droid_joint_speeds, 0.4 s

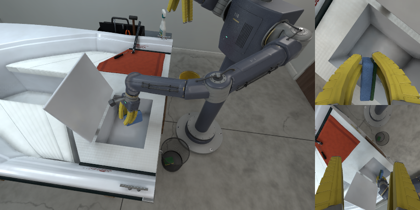R joints 110 32 -72 116 -112 136 -145, 429 -123 1297, 0 0 -100, -8 100 0, 110. L joints 80 10 -94 53 -139 85 35, 820 101 914, 33 13 -94, 21 -98 -6, 24. Camera 893 575 1630, -30 -55 -78, -90 42 5

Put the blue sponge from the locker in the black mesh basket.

[-0.03, 0.04, 0.01, -0.03, 0.00, -0.02, 0.01, 0.00, 0.04, 0.10, -0.01, 0.18, 0.02, 0.08, 0.03, 0.79]
